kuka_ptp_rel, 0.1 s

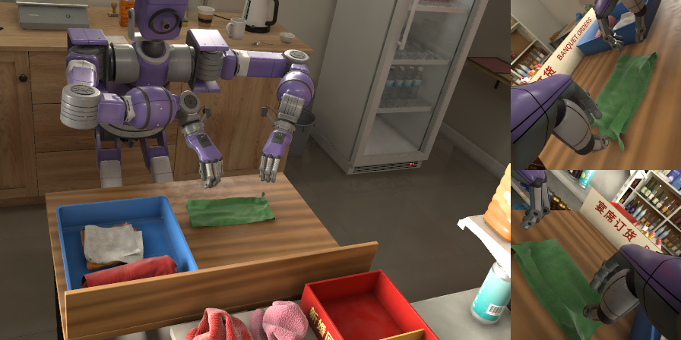R joints 125 16 -96 120 46 -82 91, 457 92 98, 10 4 -99, 94 34 11, 27, tips 15 26 125, 21 68 125, 4 68 126, -13 68 122. L joints 114 91 -87 124 93 -43 -12, 447 284 88, 11 -3 -99, -73 67 -10, 26, tips 15 -26 124, 21 -67 126, 4 -67 125, -12 -68 121. Torso joints 336. Base. Camera 1634 -404 927, -75 41 -52, 39 91 16

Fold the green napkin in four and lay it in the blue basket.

R: PTP_REL {A1 0.05, A2 -0.07, A3 0.03, A4 -0.02, A5 -0.05, A6 0.05, A7 -0.13}
L: PTP_REL {A1 -0.01, A2 0.07, A3 0.04, A4 0.02, A5 0.07, A6 -0.09, A7 -0.43}
L: GRIP(26.0)
